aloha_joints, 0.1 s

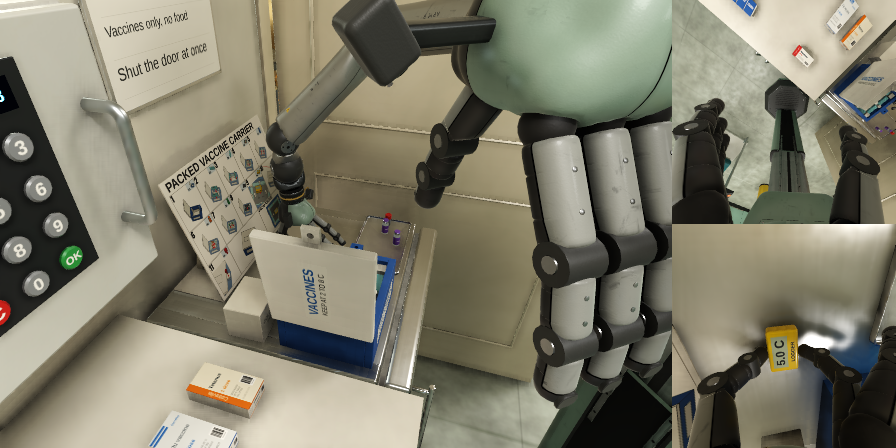R joints 71 67 -123 65 -46 17 -52, 372 -607 21, -10 8 -99, -82 56 13, 33, tips 0 -27 145, 23 102 129, 0 24 147, -23 103 129. L joints 133 23 -96 115 -84 40 -88, 407 62 526, 0 0 -100, 0 -100 0, 126, tips 0 76 145, 23 -74 147, 0 -74 147, -23 -74 147. Torso joints 936. Base. Camera 547 202 665, -26 -78 -57, -95 31 1
[2.317, 0.406, -1.675, 2.000, -1.458, 0.702, -1.543, 1.00, 0.000, 0.076, 0.145, 0.023, -0.074, 0.147, 0.000, -0.074, 0.147, -0.023, -0.074, 0.147, 1.234, 1.177, -2.144, 1.127, -0.797, 0.300, -0.902, 0.26, 0.000, -0.027, 0.145, 0.023, 0.102, 0.129, 0.000, 0.024, 0.147, -0.023, 0.103, 0.129, 0.936, 0.000, 0.000, 0.000]

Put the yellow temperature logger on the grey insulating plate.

[2.318, 0.405, -1.675, 1.999, -1.459, 0.703, -1.544, 1.00, 0.000, 0.076, 0.145, 0.023, -0.074, 0.147, 0.000, -0.074, 0.147, -0.023, -0.074, 0.147, 1.228, 1.169, -2.147, 1.116, -0.799, 0.312, -0.903, 0.14, 0.000, -0.025, 0.145, 0.023, 0.099, 0.131, 0.000, 0.020, 0.146, -0.023, 0.100, 0.132, 0.936, 0.000, 0.000, 0.000]
